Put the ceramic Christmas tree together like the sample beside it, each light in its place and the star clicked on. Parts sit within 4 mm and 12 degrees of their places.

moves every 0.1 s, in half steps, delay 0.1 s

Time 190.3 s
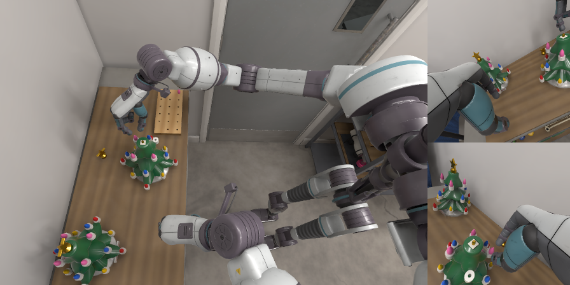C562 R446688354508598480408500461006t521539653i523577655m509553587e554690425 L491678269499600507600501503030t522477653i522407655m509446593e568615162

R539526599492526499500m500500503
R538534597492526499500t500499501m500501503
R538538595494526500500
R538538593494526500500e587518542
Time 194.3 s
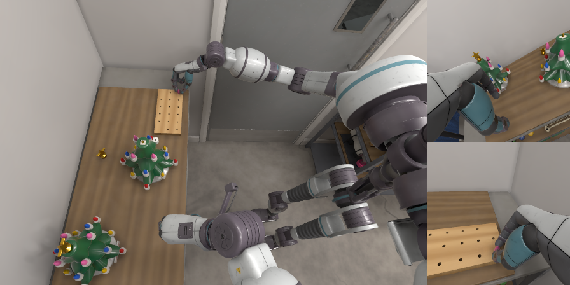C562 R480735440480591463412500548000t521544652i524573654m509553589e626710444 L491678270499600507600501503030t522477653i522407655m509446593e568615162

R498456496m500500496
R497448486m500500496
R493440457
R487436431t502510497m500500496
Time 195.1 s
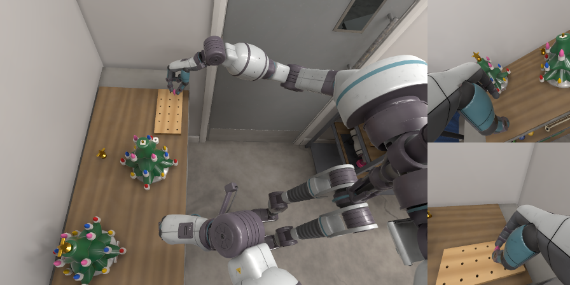C562 R476712419480591463412500548000t521544653i524572655m509554581e616708445 L491678270499600507600501504030t522477653i522407655m509446593e568615162

R480452402
R481452400
R481454398
R481454400498498498500
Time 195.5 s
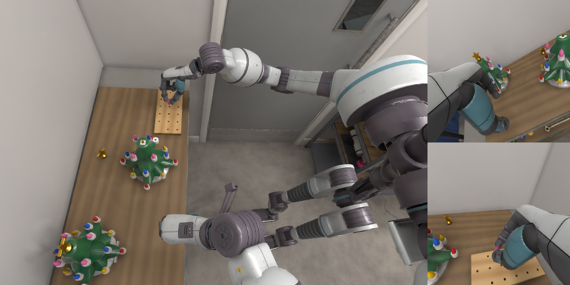C562 R472703400480591463412500548000t521544653i524572655m509555579e603708441 L491678270499600507600501504030t522477653i522407655m509446593e567615162

R481456398
R481458398
R483460399
R483462399
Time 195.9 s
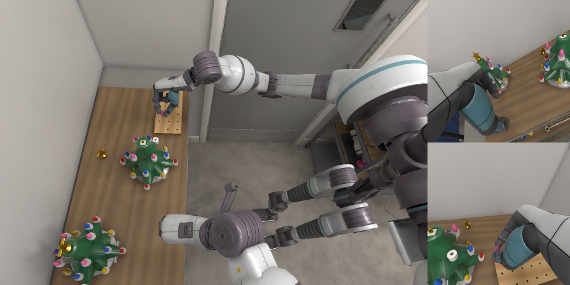C562 R468692376481591463412501547000t521544653i524572655m509555579e586709433 L491678270499600507600501504030t522477653i522407655m509446593e567615162

R482470403
R482480411
R488500435
R493516461
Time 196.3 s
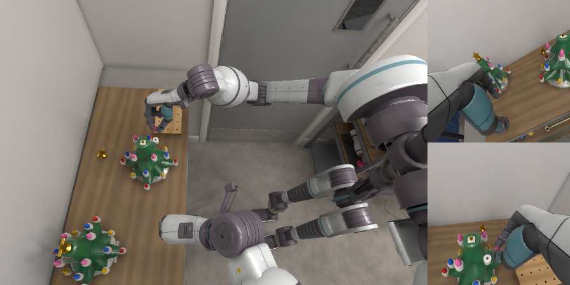C562 R464687356481591463412501547000t521544653i524572655m509555579e571709421 L491678270499600507600501504030t522477653i522407655m509446593e567615162

R497516484
hold
hold
hold
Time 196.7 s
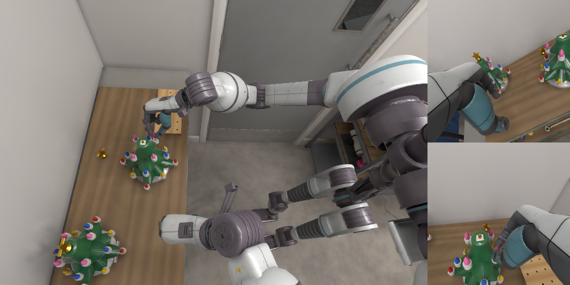C562 R464689353481591462412501547000t521544653i524572655m509555579e569710417 L491678270499600507600501503030t522477653i522407655m509446593e568615162

R500502498
R500504498
R500508500
R500510500
R500510500
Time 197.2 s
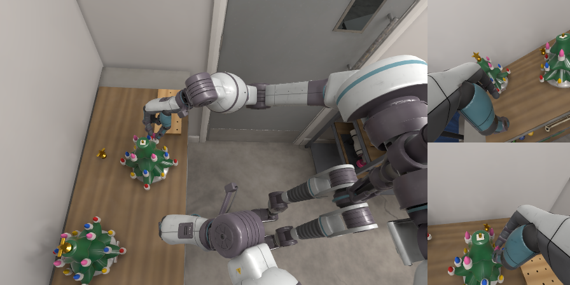C562 R464690352481591462412501547000t521544653i524572655m509555579e570711417 L491678270499600507600501503030t522477653i522407655m509446593e568615162

R500510500
R500510500
R500510500
R500510500
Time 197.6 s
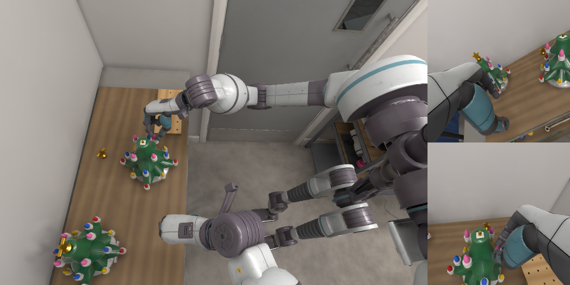C562 R464692352481591462412501547000t521544653i524572655m509555579e571712417 L491678270499600507600501503030t522477653i522407655m509446593e568615162

R500510500
R500510500
hold
hold
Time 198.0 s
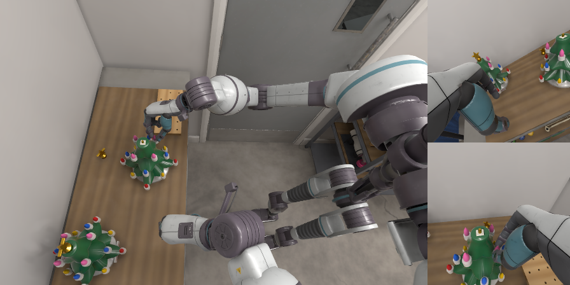C562 R464694352481591462412501547000t521544653i524572655m509555579e572712417 L491678270499600507600501503030t522477653i522407655m509446593e568615162

hold
Rt502508498i501493498m500501499
Rt500503499i500498499m500501500
Rt500499500i500501500m500499500
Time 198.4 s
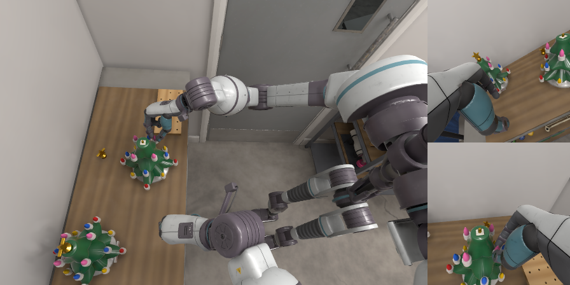C562 R464694352481591462412501547000t521544653i524572655m509555579e572712417 L491678270499600507600501503030t522477653i522407655m509446593e568615162

Rm500499501
Rt500499500i500501500
Rt500499500
Rt500497500i499503500
Rt500492500i499507500m500500502
Rt501491500i499508500m500497505
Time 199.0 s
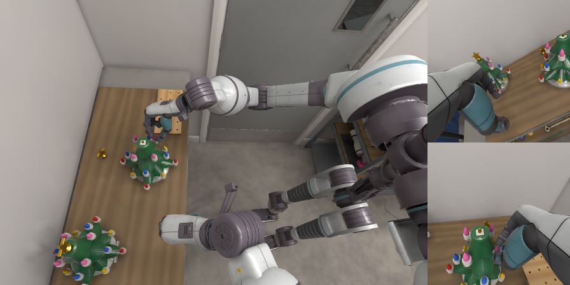C562 R464694352481591462412501547003t521541653i524575655m509555580e572712417 L491678270499600507600501503030t522477653i522407655m509446593e568615162

Ri499506500m500499508
Rm500500505
Rm500500504
R500496500i500501500m500500503
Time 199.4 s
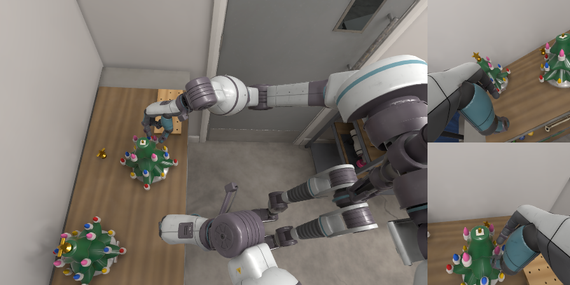C562 R464695352481591462412501547015t522533653i523583655m509553587e572712417 L491678270499600507600501503030t522477653i522407655m509446593e568615162

R500478500
R496458502m499500503
R475454516504496500500m499500503
R452468531506492500500m500501502
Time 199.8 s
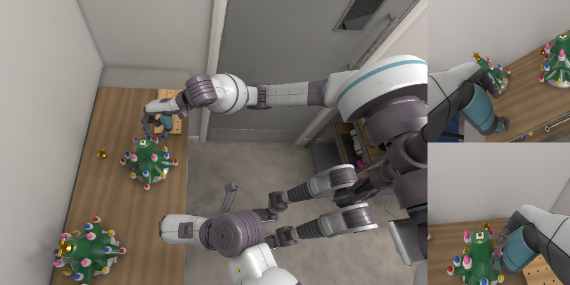C562 R463690353481591462412501547016t522533653i523584655m509553590e570711417 L491678270499600507600501503030t522477653i522407655m509446593e568615162

R427494537506490498500m500501502
R415520536506490498500m500501501
R410538528506488500500m500501501
R410546520506488500500
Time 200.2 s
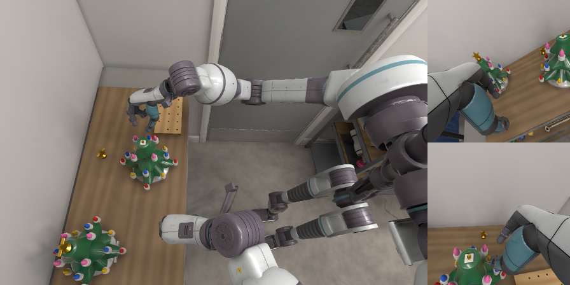C562 R450688359485593466409500541016t522532653i523584655m509554592e562704418 L491678270499600507600501504030t522477653i522407655m509446593e568615162

R411550510506490502500e471484486
R414554502508490503500
R416558496508490503500
R416558490506488502500
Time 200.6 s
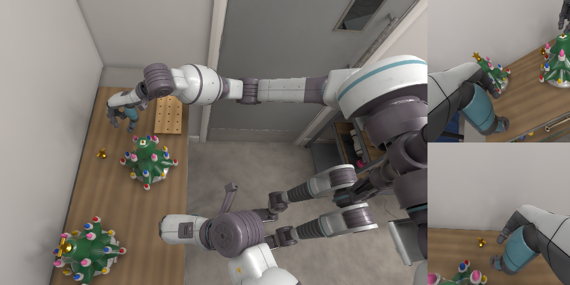C562 R431698362488594469405499532016t522532653i523584655m509554593e555700415 L491678270499600507600501504030t522477653i522407655m509446593e567615162

R419562483506488500500
R421564479508490501500
R429564477506490502500
R441562478506492502500
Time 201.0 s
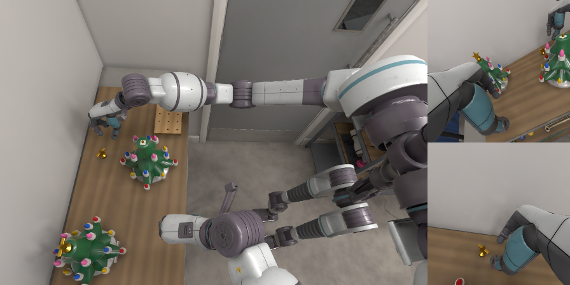C562 R414711359492596473403498524016t522532653i523584655m509554593e546697406 L491678270499600507600501504030t522477653i522407655m509446593e567615162

R463558483506494502500
R481548489504496502500
R494528496
R498510498
